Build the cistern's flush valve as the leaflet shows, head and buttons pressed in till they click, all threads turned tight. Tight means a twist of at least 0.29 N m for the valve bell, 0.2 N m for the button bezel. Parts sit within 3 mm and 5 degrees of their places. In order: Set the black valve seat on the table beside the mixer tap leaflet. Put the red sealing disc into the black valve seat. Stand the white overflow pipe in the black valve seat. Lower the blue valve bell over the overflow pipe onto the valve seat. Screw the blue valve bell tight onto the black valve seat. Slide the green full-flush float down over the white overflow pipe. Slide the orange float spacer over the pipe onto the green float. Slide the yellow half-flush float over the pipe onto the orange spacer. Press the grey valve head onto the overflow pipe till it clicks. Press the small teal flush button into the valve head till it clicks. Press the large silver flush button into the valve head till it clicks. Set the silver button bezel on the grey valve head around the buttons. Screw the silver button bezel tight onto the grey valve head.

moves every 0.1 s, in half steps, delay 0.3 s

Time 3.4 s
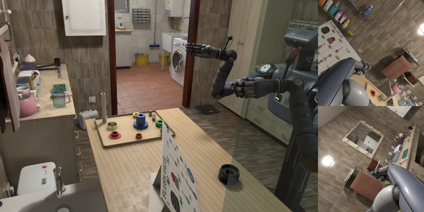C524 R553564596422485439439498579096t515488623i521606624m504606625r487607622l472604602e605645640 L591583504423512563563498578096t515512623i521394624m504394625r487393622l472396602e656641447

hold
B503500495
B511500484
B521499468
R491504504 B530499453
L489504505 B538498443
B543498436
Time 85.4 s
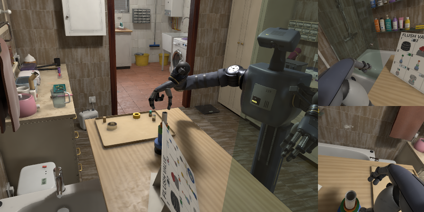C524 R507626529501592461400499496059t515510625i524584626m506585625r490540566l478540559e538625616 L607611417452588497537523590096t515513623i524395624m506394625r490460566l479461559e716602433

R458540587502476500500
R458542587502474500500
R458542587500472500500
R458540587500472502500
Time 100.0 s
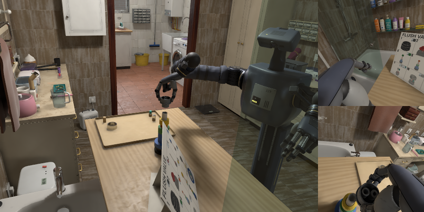C524 R512613522493597476404500528042t515517624i524574625m506576626r490543556l478542551e533597601 L607611417452588497537523590096t515513623i524395624m506394625r490460566l479461559e716602433

hold
R500502500
hold
hold
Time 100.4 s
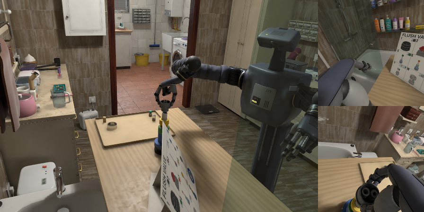C524 R512616518492597476404500528042t515517624i524574625m506576626r490543556l478542551e533595599 L607611417452588497537523590096t515513623i524395624m506394625r490460566l479461559e716602433

R500504500
R500508500502500498500e501492504
R500514500e501488506
R500516502e501490506
R500514502
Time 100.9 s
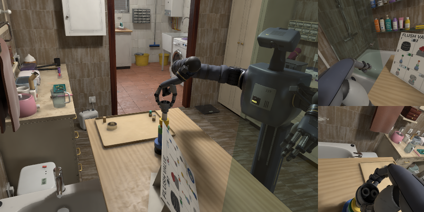C524 R512617518493597476404500528042t515517624i524574625m506576626r490543556l478542551e534594599 L607611417452588497537523590096t515513623i524395624m506394625r490460566l479461559e716602433

R500508500
hold
hold
hold
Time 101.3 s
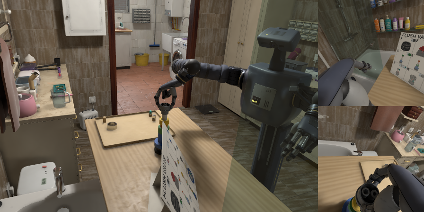C524 R512620518493597476404500528042t515517624i524574625m506576626r490543556l478542551e534593600 L607611417452588497537523590096t515513623i524395624m506394625r490460566l479461559e716602433

R500504502
R500508502t503529493i498486497m499484495r500500501l500500501
R500514500t505544484i497478494m499477491
R500522500502500500500t505546482i497477493m499475490
R500526500t505546481i497475493m499473489
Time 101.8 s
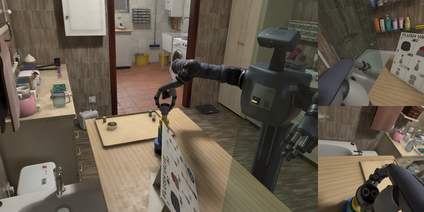C524 R512620518493597476404500528042t515517624i524574625m506576626r490543556l478542551e534594601 L607611417452588497537523590096t515513623i524395624m506394625r490460566l479461559e716602433

R500526498502500502500r500501499
R502530498504500501500
R500534498l501500499
R500536498503500497500m501474490
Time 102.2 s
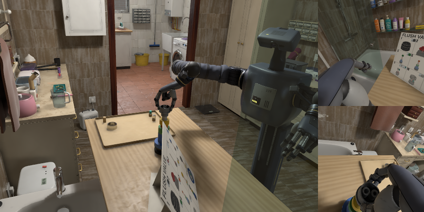C524 R512623518493597476404500528041t516519624i523574625m506576626r490542557l478542551e533595601 L607611417452587497537523590096t515513623i524395624m506394625r490460566l479461559e716602433

R500532498503500497500
hold
Rt502544483i498475493m500475491
R497532497
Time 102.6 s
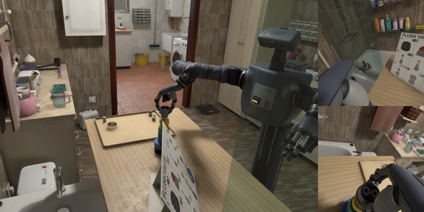C524 R512624518490597477404497529041t518519624i523575626m505576626r490543556l478542551e533596600 L608610417452587497536523590096t515513623i524395624m506394625r490460566l479461559e716602433

hold
hold
R497528497t502542483i497476493m499475491
R497524497
R497516497
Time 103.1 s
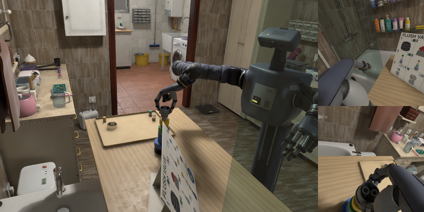C524 R512624518490597477404497529041t518519624i524575626m507576626r490543556l478542551e533596600 L608610417452587497536524590096t515513623i524395624m506394625r490460566l479461559e716602433

R498510498
R500506498
R500504498t501533490i498482496m500482494
R500502498t501511498i499494499m500493498
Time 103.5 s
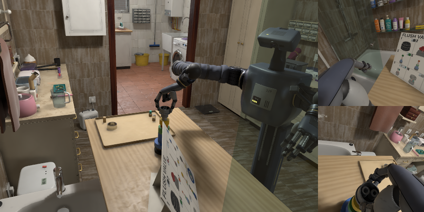C524 R512624518491597478404497529041t517519624i524574625m506576626r490543556l478542551e533596600 L607611417452587497537523590096t515513623i524395624m506394625r490460566l479461559e716602433

Rt501499500i500501500m500501500
Rt501498500i500502500m500502500
R500502500t501497500i500503500m500504500 L500500500
Rt501496500i500504500m500505500
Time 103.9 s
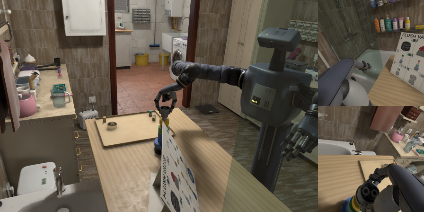C524 R512624518492597479404498529042t517518624i524575626m506576626r490543556l478542551e533595599 L607611417452588497537523590096t515513623i524395624m506394625r490460566l479461559e716602433

Rt499492500i499508500m500508500r500498504l500498504
Rt498495500i499505500m500504500l500499503
Ri499502500m500501500r500498507l501498506
R500496500t499500500r500500504l500499503
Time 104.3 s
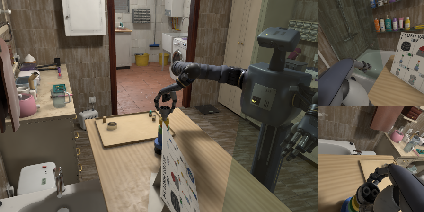C524 R512624518492597479404498529053t517513624i524581626m506582626r490543556l478541551e533595600 L607610417452588497537523590096t515513623i524395624m506394625r490460566l479461559e716602433

R500486500t499501500r500500504
R500474500t499506500i500496499m500495499r500499504l500500503e503472497
R501462504t499513500i500488499m500487499e506456501
R501456512500502500500t500512500i500488500l501500503e508452508
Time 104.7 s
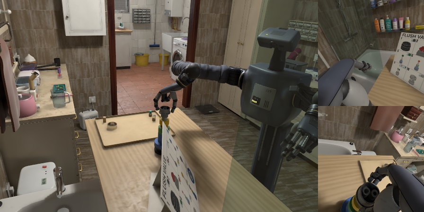C524 R512623518492597478404498529058t516510624i523583626m506583626r490541563l478539556e533595599 L607610417452588497537523590096t515513623i524395624m506394625r490460566l479461559e716602433

R499464531500508500500t500503500i500496500m500496500e509454525
R497480552500512500500t501510498i500496500m500496499r500500499l500500499e512458545
R496500577500516500500t500501500i500497500m500497500r500501500l500499500e512476565
R496514593500522500500t500502500e512494573
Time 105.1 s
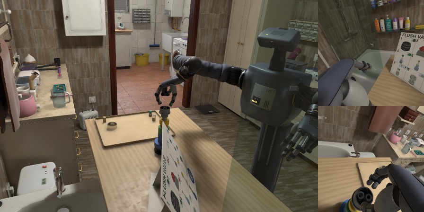C524 R512615521491597479405498531035t515522624i523572625m506571625r490540566l479539560e535585602 L607611417452588497537523590096t515513623i524395624m506394625r490460566l479461559e716601433

R495526599500526498500t500506499i500496499m500497499l501500500e515500577
R496534601500530498500t502524493i499488497m500489496r500500497l501501498e516506574
R495538599502532498500t500503500i500498500m500498500r500499500l500501500e515520568
R495540597502534500500t501509498i499495499m500495499r500500498l500500499e516526564
